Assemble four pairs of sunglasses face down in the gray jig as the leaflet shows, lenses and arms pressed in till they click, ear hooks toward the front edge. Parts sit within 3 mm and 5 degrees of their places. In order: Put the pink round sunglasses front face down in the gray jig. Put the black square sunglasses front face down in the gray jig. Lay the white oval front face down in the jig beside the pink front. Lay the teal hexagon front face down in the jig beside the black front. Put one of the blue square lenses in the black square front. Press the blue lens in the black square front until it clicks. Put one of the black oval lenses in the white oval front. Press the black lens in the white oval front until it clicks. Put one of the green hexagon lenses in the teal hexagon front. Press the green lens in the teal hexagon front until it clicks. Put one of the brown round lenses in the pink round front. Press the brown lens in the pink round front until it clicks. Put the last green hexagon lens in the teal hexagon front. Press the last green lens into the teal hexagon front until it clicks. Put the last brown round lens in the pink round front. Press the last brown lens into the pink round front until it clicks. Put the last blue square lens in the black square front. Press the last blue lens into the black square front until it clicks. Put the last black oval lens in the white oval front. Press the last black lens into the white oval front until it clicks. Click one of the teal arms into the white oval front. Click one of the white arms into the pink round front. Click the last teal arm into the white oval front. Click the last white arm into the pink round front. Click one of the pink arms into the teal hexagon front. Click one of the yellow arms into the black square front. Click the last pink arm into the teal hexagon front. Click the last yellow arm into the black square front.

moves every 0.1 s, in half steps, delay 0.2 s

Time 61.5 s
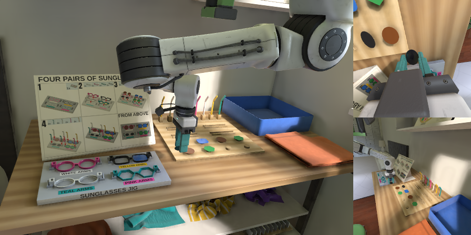C522 R512614452500600499535499406033e489525377

R411500444e516476446
R411500444500498500500e518484448
R411500444e517490458
R409500444e516494464
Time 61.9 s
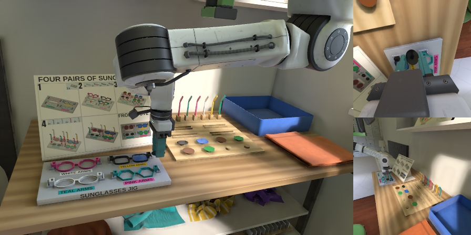C522 R492614441500600499535499406033e493520365

R411500444e514494468
R411500444e513500474
R411498444500498502500e512502479
R411500444e507508489
